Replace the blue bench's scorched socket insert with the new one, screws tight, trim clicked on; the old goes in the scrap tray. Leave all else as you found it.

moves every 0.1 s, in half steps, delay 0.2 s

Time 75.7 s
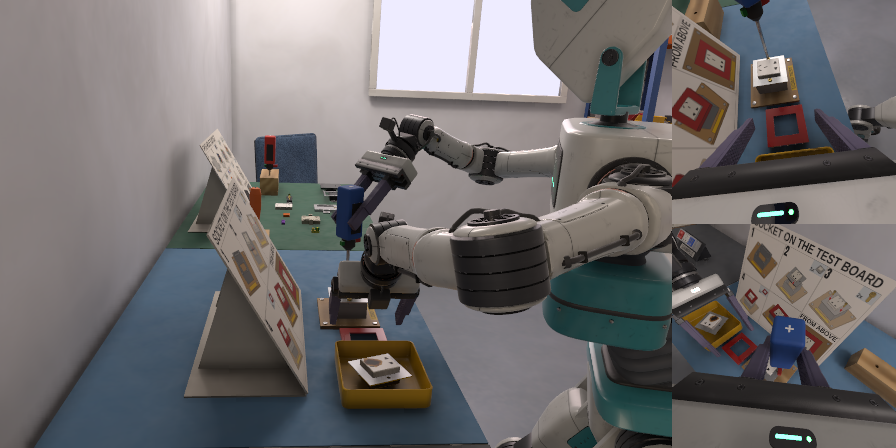C516 R502574528443567453436500577042e594554606 L514610492494577564600501508112e537541379

R498518499
hold
R497518498
hold
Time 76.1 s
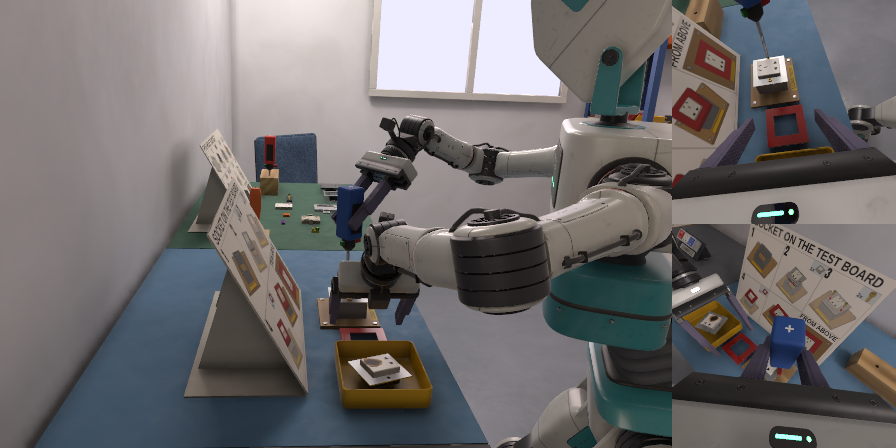C516 R502574528443567453436500577042e594555606 L514610492494577564600501508112e537541379

R497518498
hold
hold
hold
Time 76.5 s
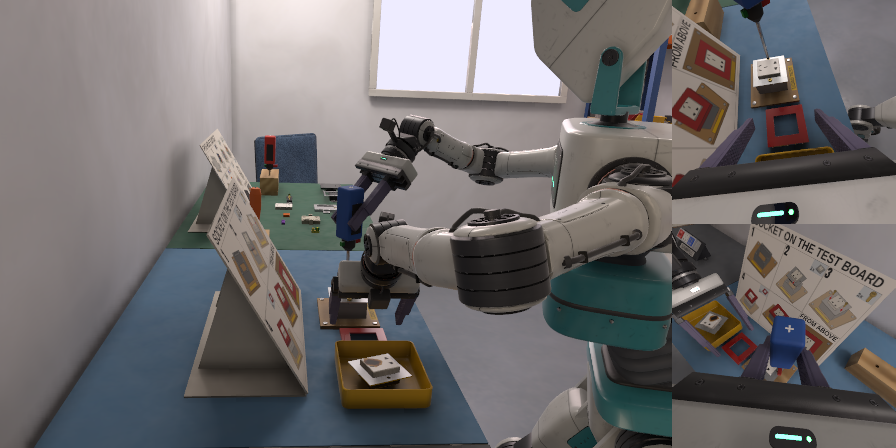C516 R502574528443567453436500577042e594555606 L514610492494577564600501508112e537541379

hold
hold
hold
hold
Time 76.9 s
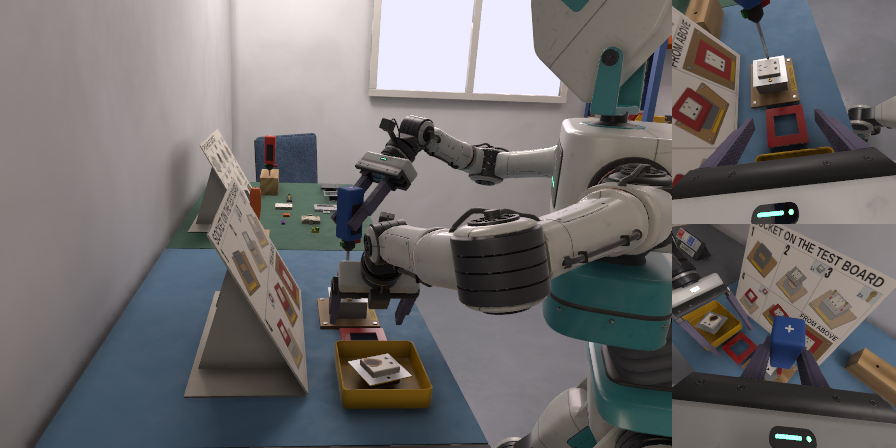C516 R502575528443567453436500577042e594555606 L514610492494577564600501508112e537541379

hold
hold
hold
hold
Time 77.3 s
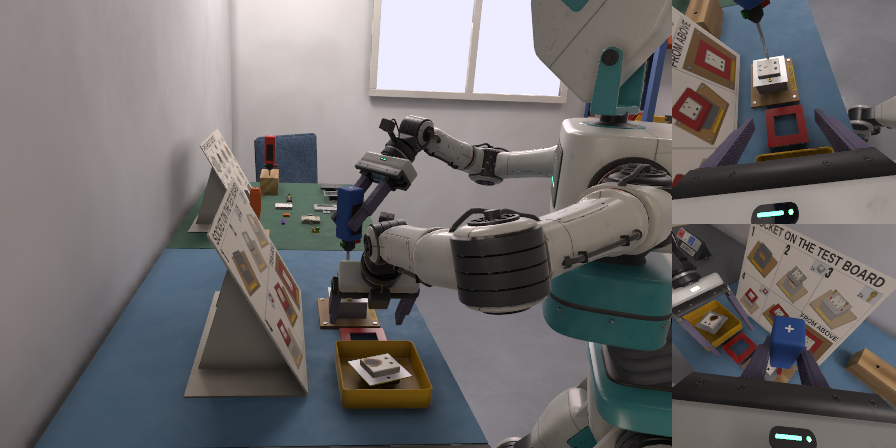C516 R502575528443567453436499577042e594555606 L514610492494577564600501508112e537541379

hold
hold
hold
hold
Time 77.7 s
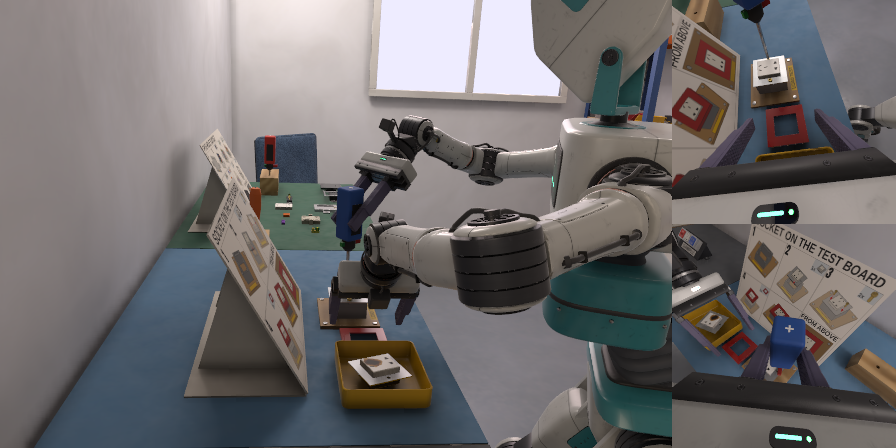C516 R502575528444567452435500576042e594555606 L514610492494577564600501508112e537541379

hold
hold
hold
hold
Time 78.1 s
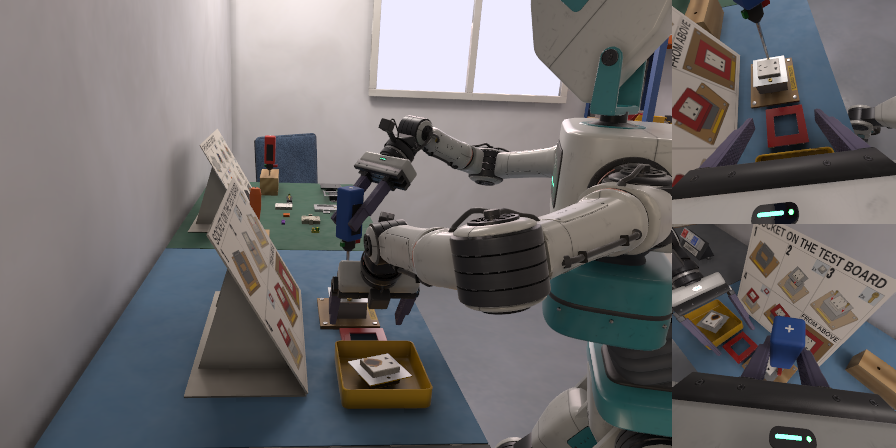C516 R502575528444567452435500576042e594555606 L514610492494577564600501508112e537541379

hold
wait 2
R499508502 L498518506
R500500503 L497534513
R500492503497500500500 L499536514501498498500
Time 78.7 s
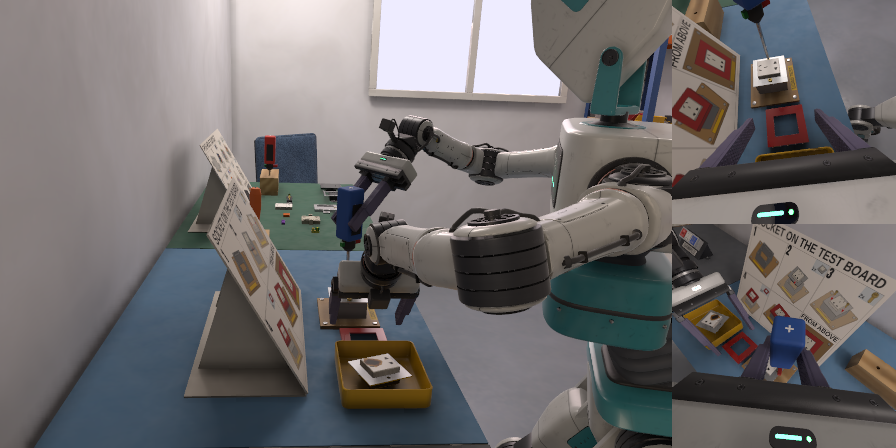C516 R502575528444567452435499576042e594555606 L514610492494577564600501508112e537541379

R502480501497496500500 L498530509e490504513
R500458500 L499526504
R496440502502500501500 L500520500499500502460
R473444519500508500500 L501516498498500499460
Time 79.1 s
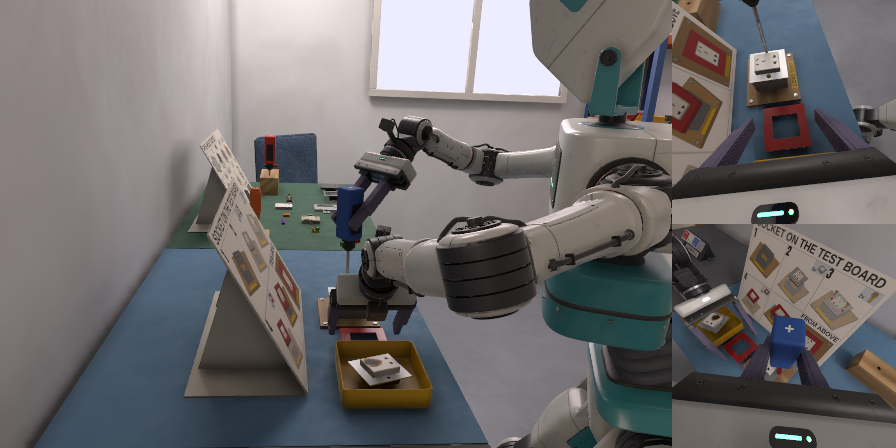C516 R502572528444566450434500575042e594553606 L514618495494576564600500509112e534543382

R449454544500516500500 L500506500500500500460
R432474563500522500500
R422488569499526502500
R419498574499528502500
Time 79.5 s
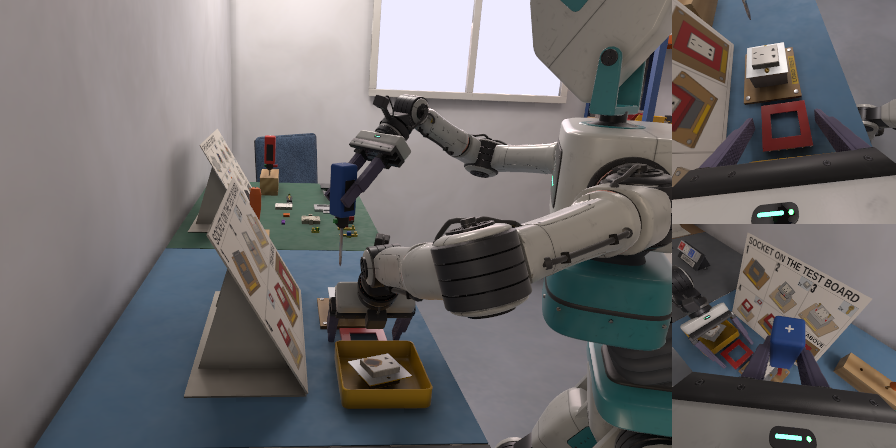C516 R495562534441567455440500580042e589548604 L514620495494577564600500509112e534544383

R420498575500528503500
R420498575502528501500 L500500500500500500460
R420498575502528501500 L500500500500500500490
R420500575500526503500 L500500500500500500490
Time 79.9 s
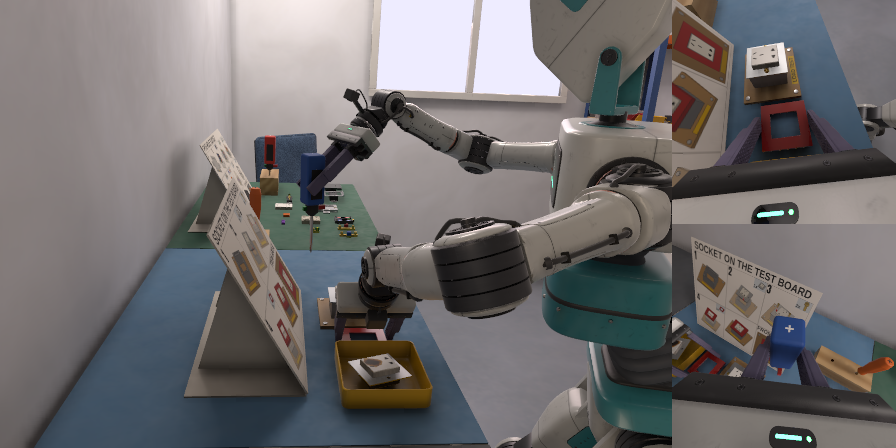C516 R477561550433567468457501590042e584545600 L514620495494577564600500509085e534544383

R420500575500526503500 L500500500500500500490
R420498575502528501500
R421496573502528501500
R429500567500526503500
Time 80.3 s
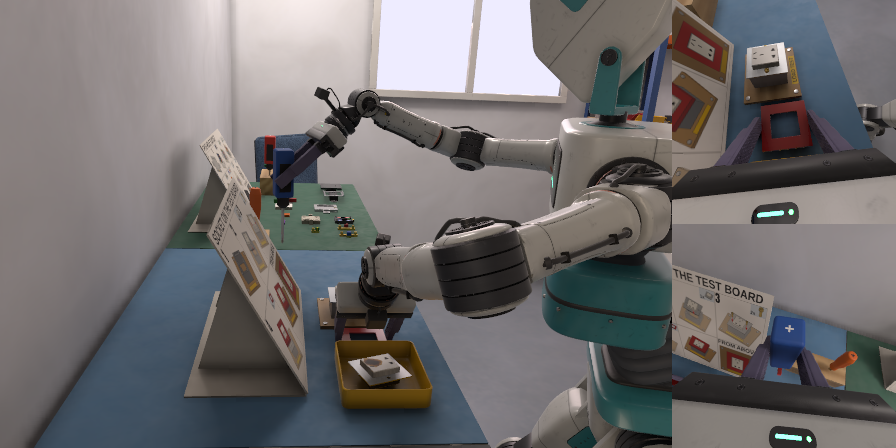C516 R460561566428567481475501597042e576541592 L514620495494577564600500509085e534544383

R441506558500522503500
R465520536
R488528513502504501500
R498520503502502501500
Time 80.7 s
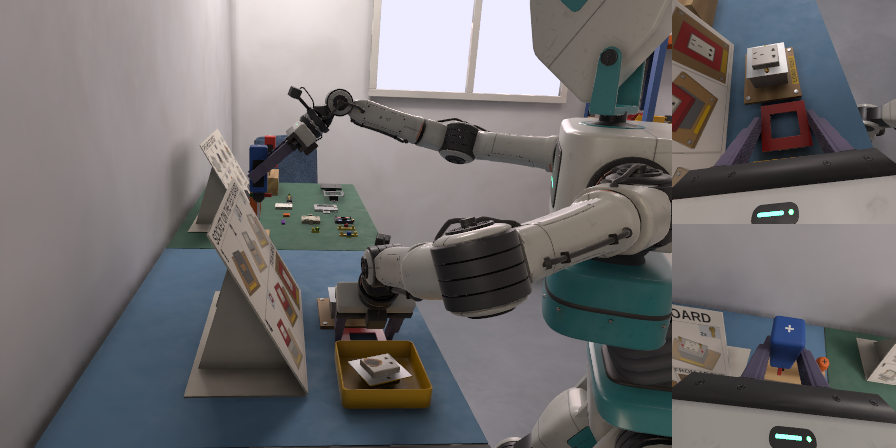C516 R446563580426567493492501600042e568537581 L514620495494577564600500509085e534544383

hold
R501496498
hold
hold
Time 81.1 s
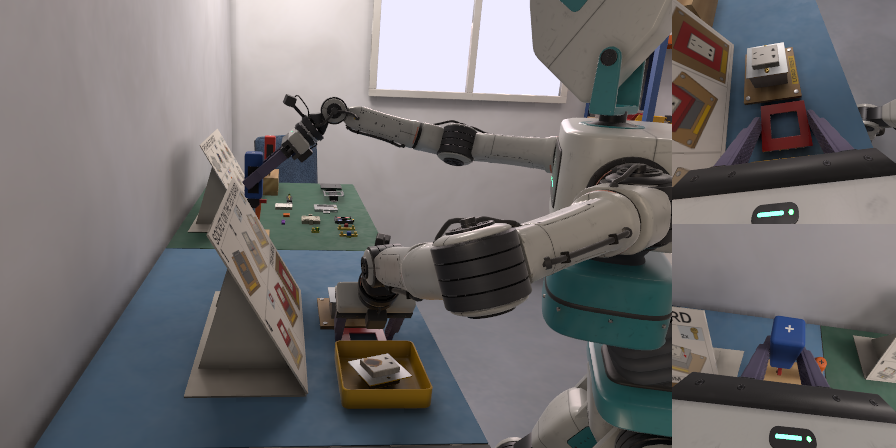C516 R445566581425566494493500600042e568538581 L514620495494577564600500509085e534544383

R500502500 L500482500
R500506500 L500460500
R501508498 L500434500
R503508500 L500422507
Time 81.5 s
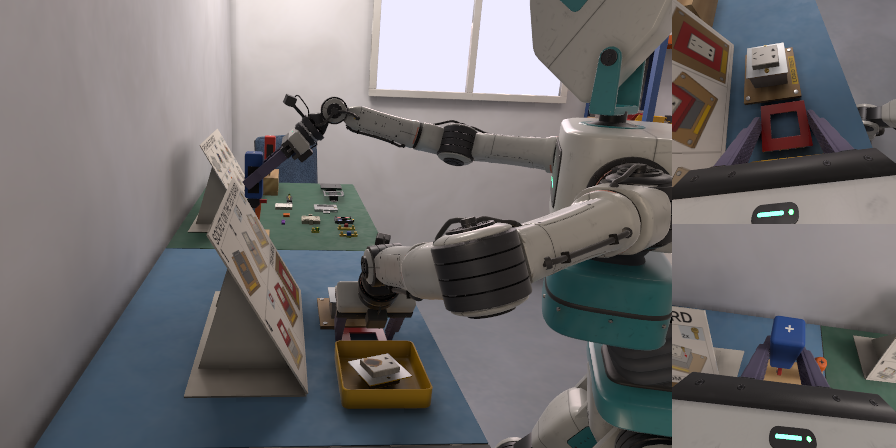C516 R445567581425566494493500600042e569539582 L514618495494577564600500509085e535542382

R502510501 L491434538
R500512500 L484460571
R500514500 L478484589e449490580
R500510500 L477494593e453492588
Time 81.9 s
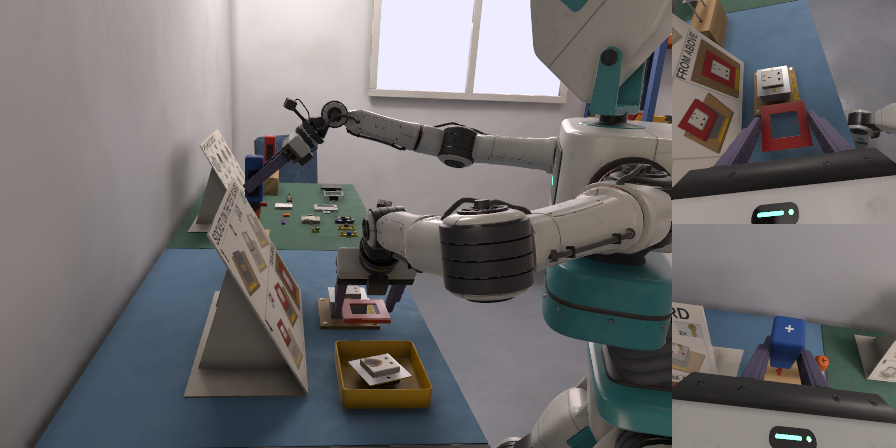C516 R445569581425566495493500600042e569540582 L512604500494577564600500509085e531538387

L479498590502500501500e462498587
L480500583e471502578
R501498498 L486510555502500501500
L492518527
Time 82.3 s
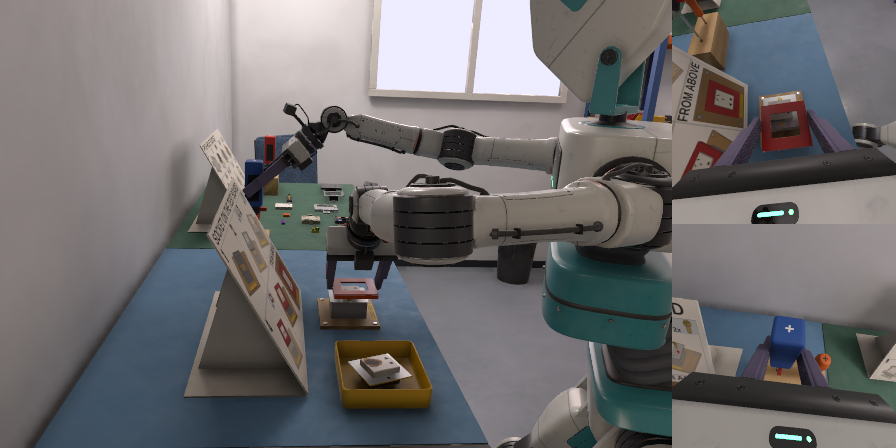C516 R445571581425566494493500600042e569541582 L508602520495577564600500508085e522537406

L497514508
hold
hold
R500518500 L500504500
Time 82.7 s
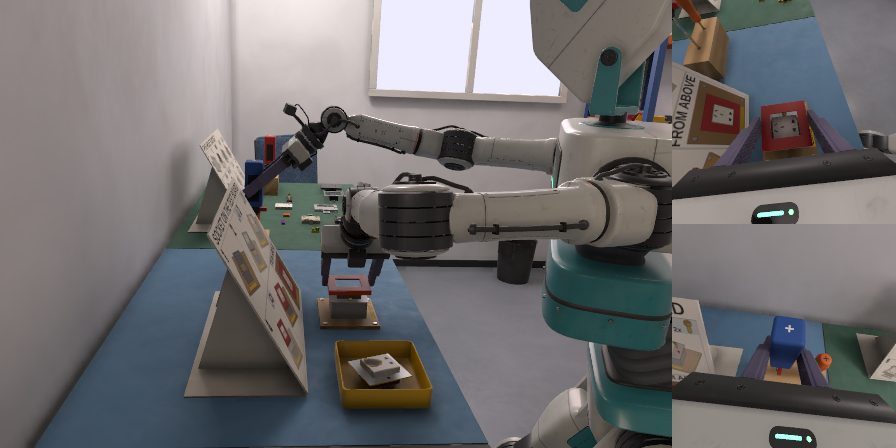C516 R445572581425566494493500600042e569541582 L506605526495577564600500508085e521539409

R500538500 L500510500
R502552501 L500514500
R502548501 L501514498
R503536500 L501514498
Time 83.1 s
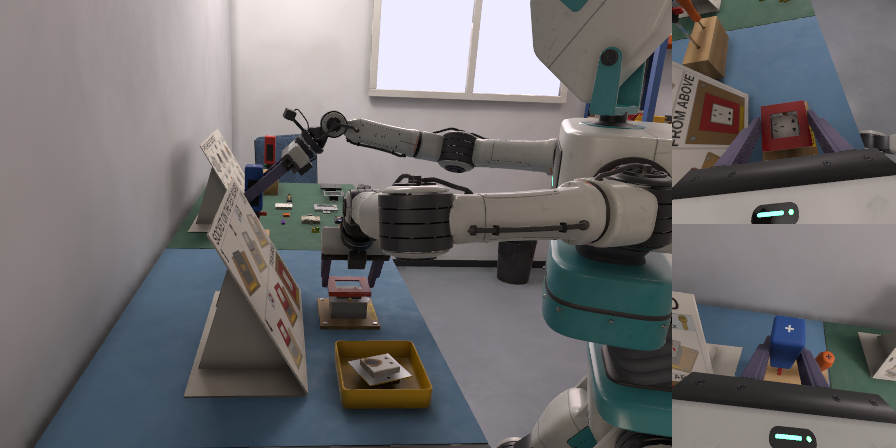C516 R445577581425566494493500600042e570545583 L506606526495577564600500508085e521540410

R500524500500500500528 L500514500
R500512500 L500510500
hold
hold
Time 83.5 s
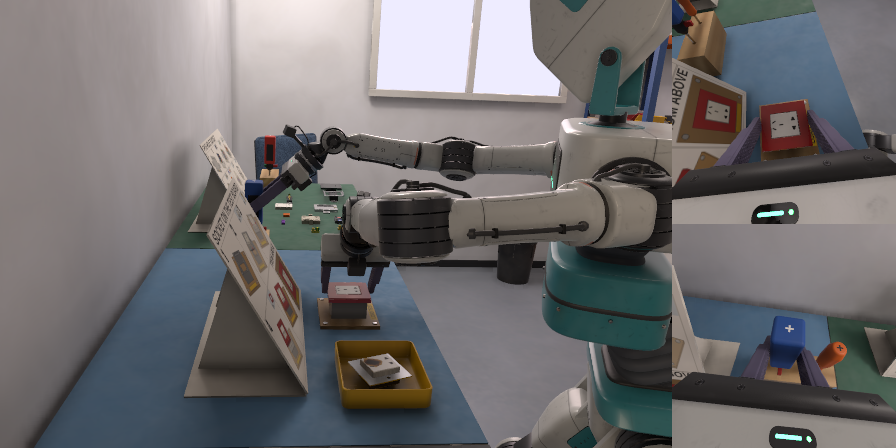C516 R445585581425566494493500600042e570548583 L506609525495577564600500508085e521541410

R502504501
hold
hold
hold
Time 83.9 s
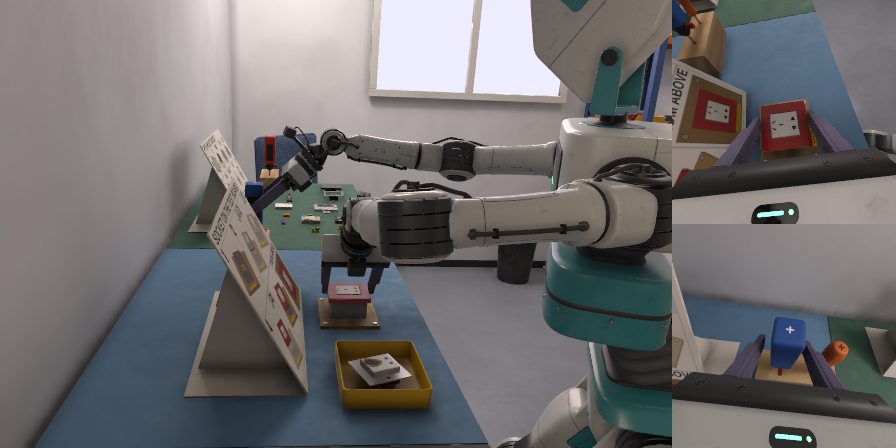C516 R445585580425566494493500600070e570548583 L506609525494576564600500508085e521541410

hold
R523492503 L499510502
R549484505 L500514503
R570478508 L499520504
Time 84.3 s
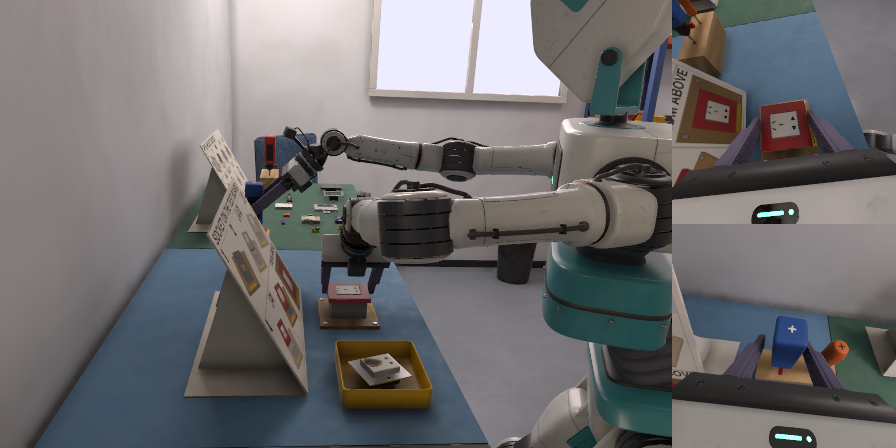C516 R445584580425566494493501600070e572549585 L506609525494576564600500508085e521541410

R578476507 L500524507
R588470507 L500530507
R592468508 L498534509
R580472508
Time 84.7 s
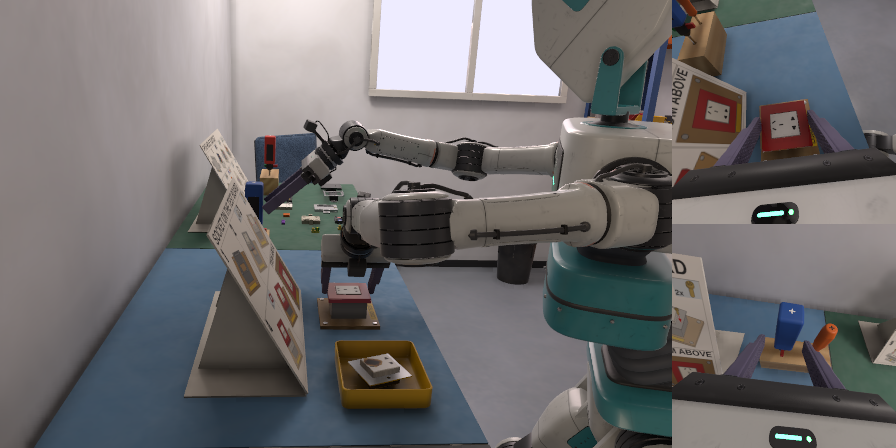C516 R461578581425565495493500600070e586550601 L506609526494576564600500508085e521541410

R560480508
R532492504
hold
hold
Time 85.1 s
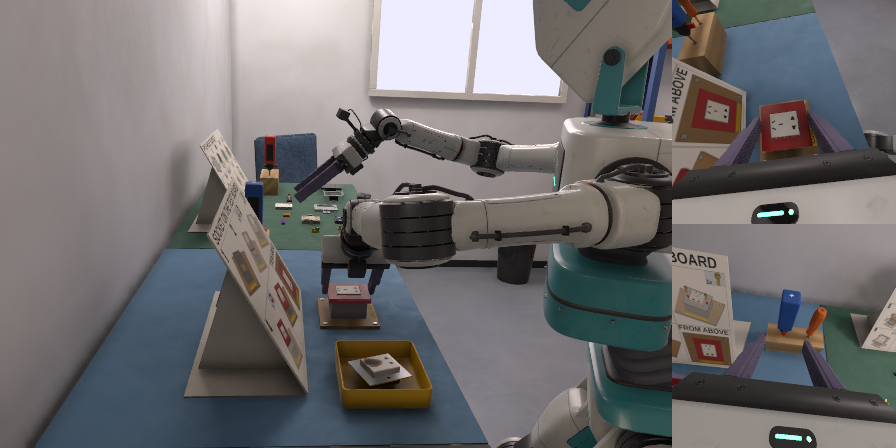C516 R477572583424565495493500600070e596550609 L506609525494576565600500508085e521542410

hold
hold
hold
hold
R492508507
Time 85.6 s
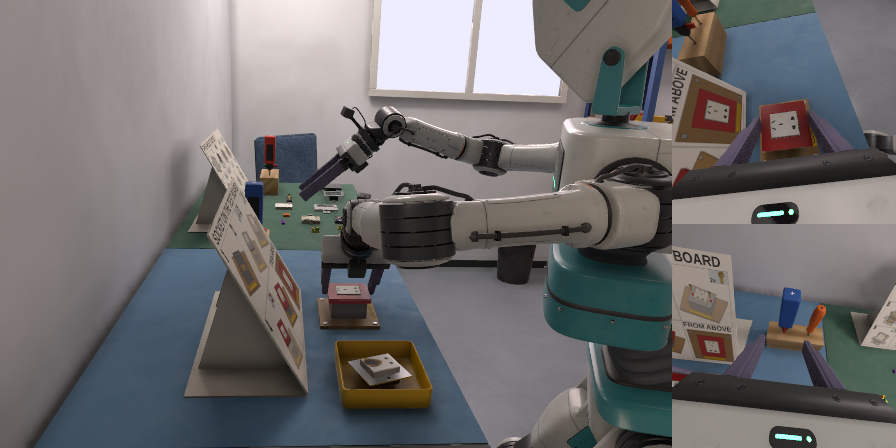C516 R478572582425566494493500600070e596549609 L506609525494576565600500508085e521542410

hold
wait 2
L500520507
L500510503
L500502500
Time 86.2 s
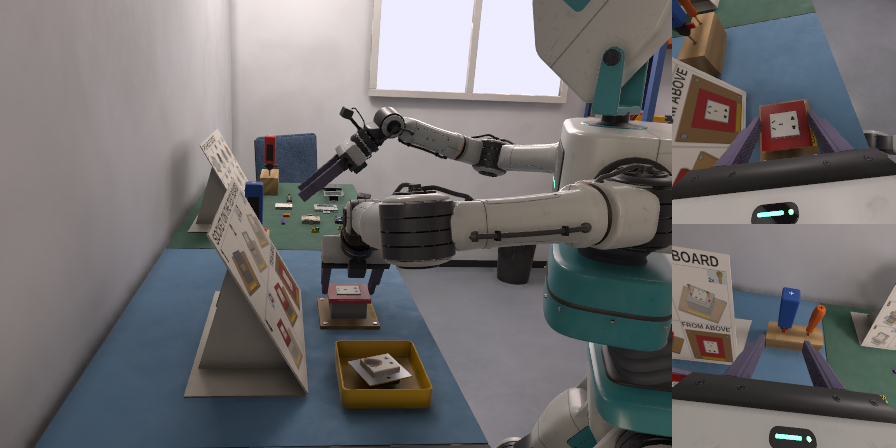C516 R477572583425566494493500600070e596550608 L506609525494576565600500508085e521542410

R499500502 L501498498
hold
R498500499 L500496497
hold
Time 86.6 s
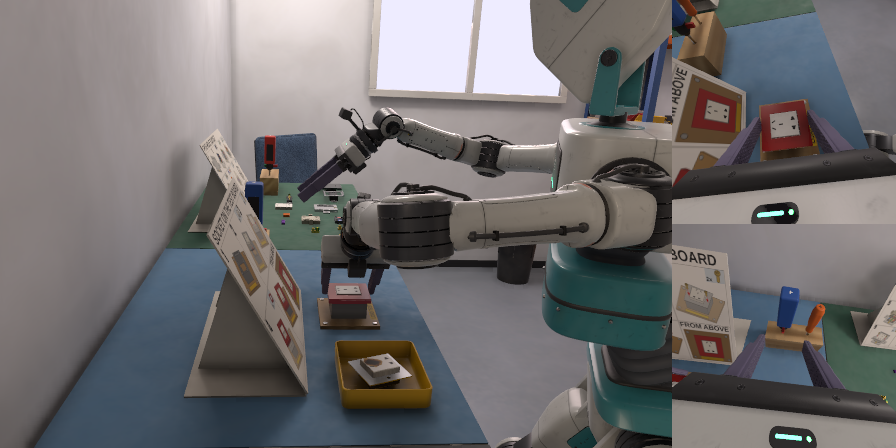C516 R477573584425566494493501600070e596550609 L506609525494576565600500508085e521542409

hold
R502500501 L500498500
L500500500498500499525
hold
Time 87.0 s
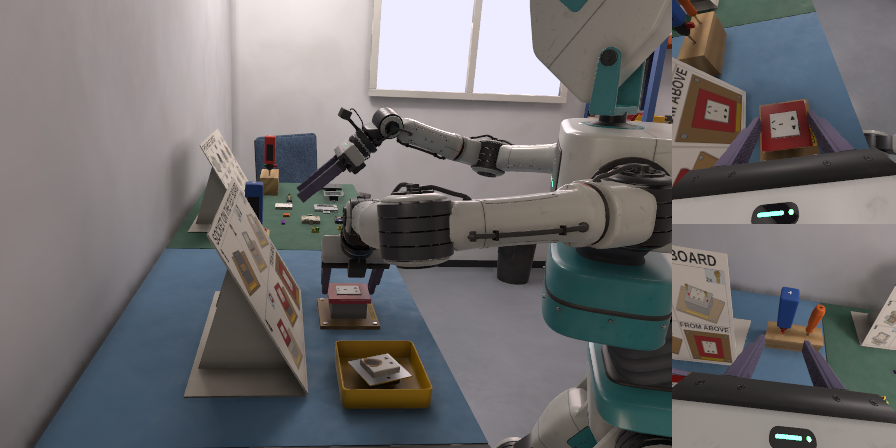C516 R477573583425566494493500600070e596549608 L506609525494576565600500508085e521541409

hold
hold
hold
L500502500
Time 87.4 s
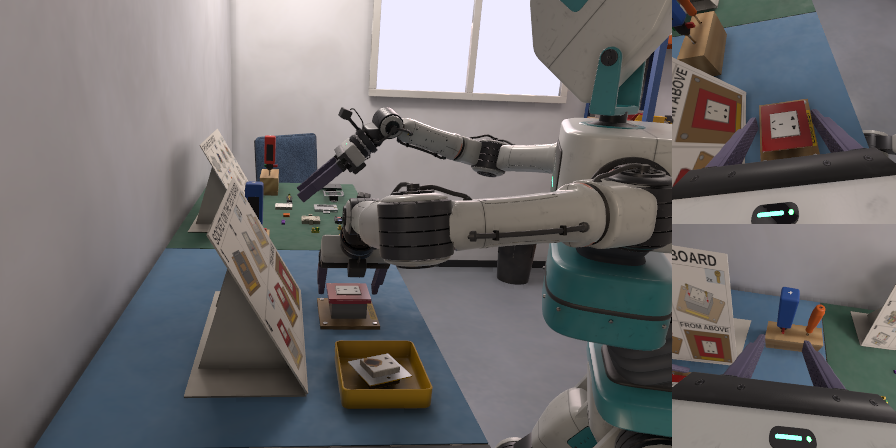C516 R477573583425566494493500600070e596549608 L506609525495576564600500509110e521541409

L501498498
L500476493
L501452486
Re500500500 L503434467e509464464
L504428448e518458446
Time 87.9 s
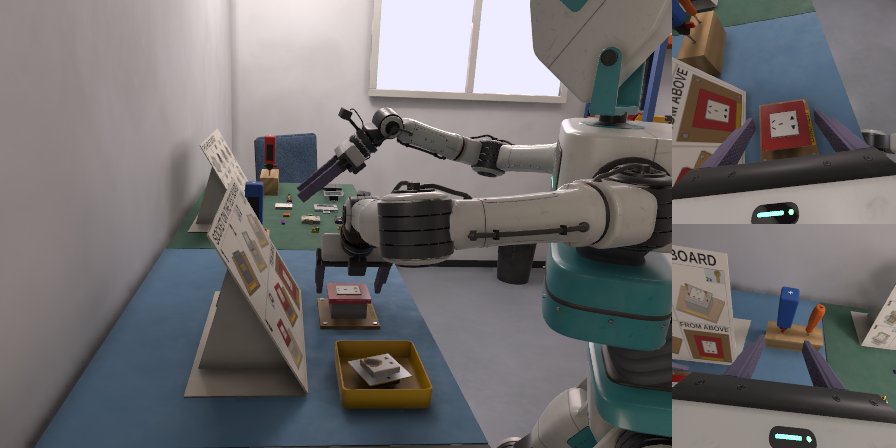C516 R477573583425566494493501600070e596550608 L506606524495577564600500509110e522539407

L506426436e526466437
L507430432
L506442439
L505454454
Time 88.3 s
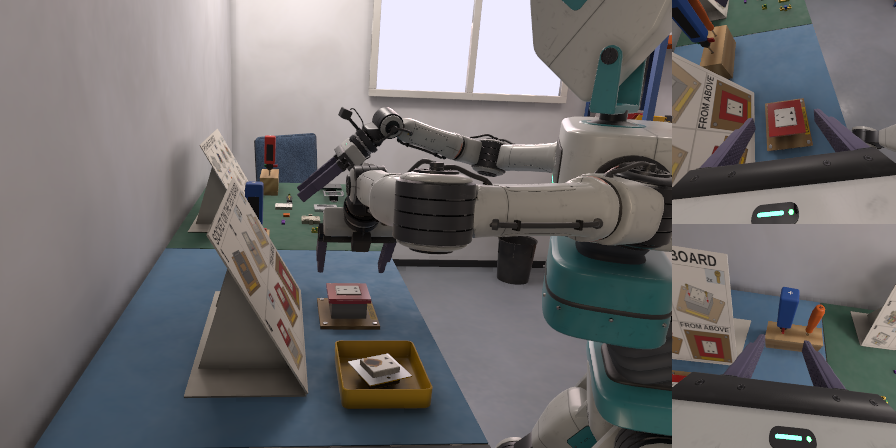C516 R477573583425566494493501600070e596550608 L507590513494576564600500509110e527532394

L502476474
R500500500
hold
hold
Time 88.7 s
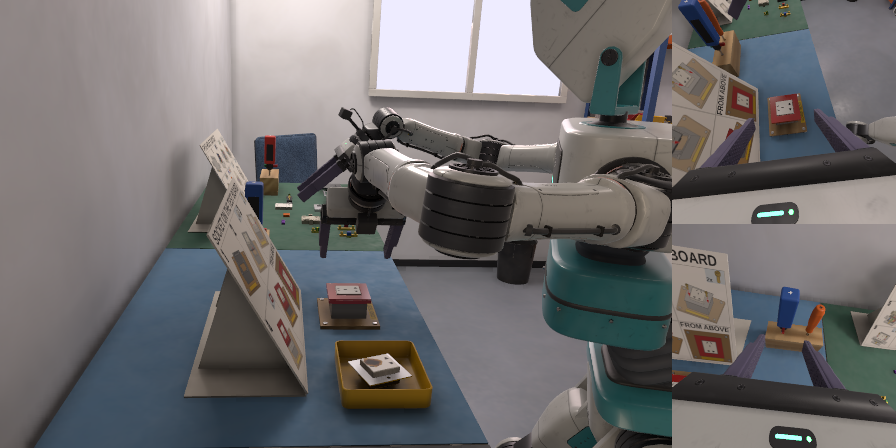C516 R477573583425566494493501600070e596550608 L508582504495576564600500509110e530530388

hold
L500500500
hold
hold
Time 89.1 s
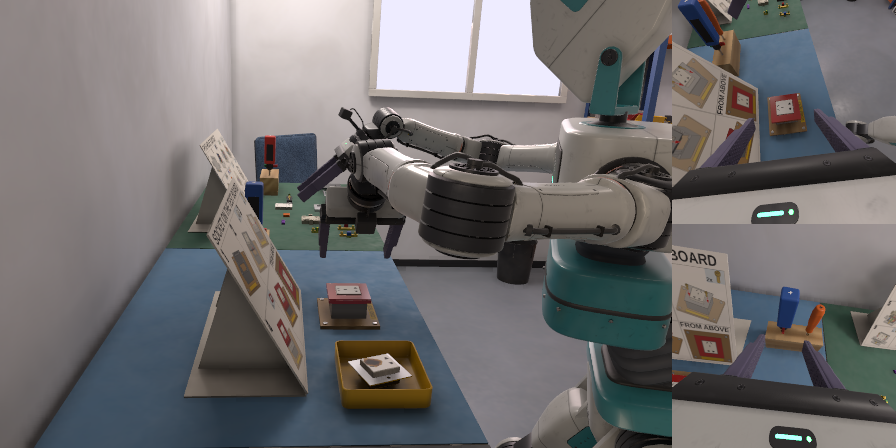C516 R477573583425566494493500600070e596549608 L508582504495577564600500508110e530530388

hold
hold
hold
hold
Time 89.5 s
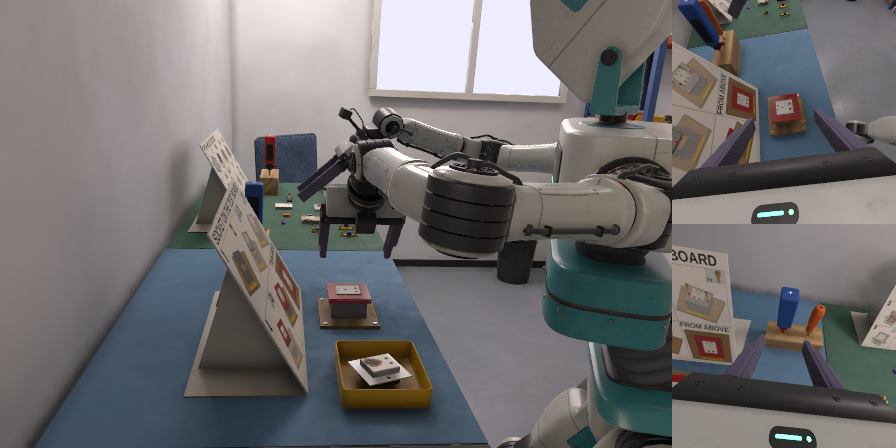C516 R477573583425566494493500600070e596549608 L508582504495577564600500508110e530530389

hold
hold
hold
hold
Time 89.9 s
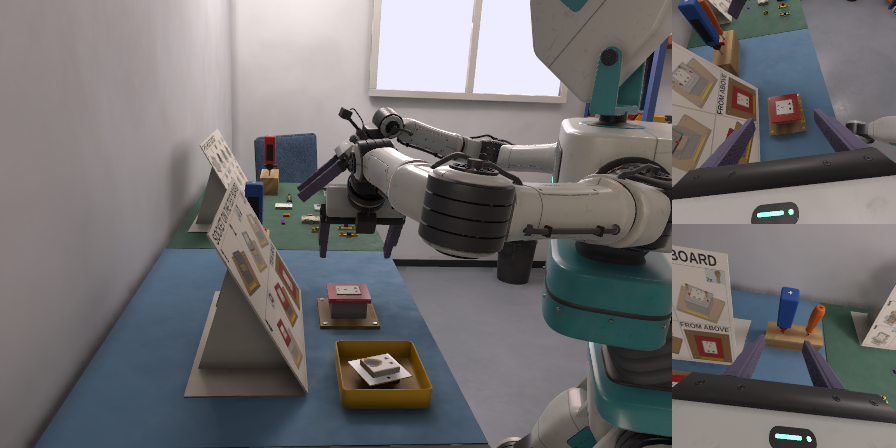C516 R477573583425566494493500600070e596549608 L508582504495577564600500508110e530530389

done
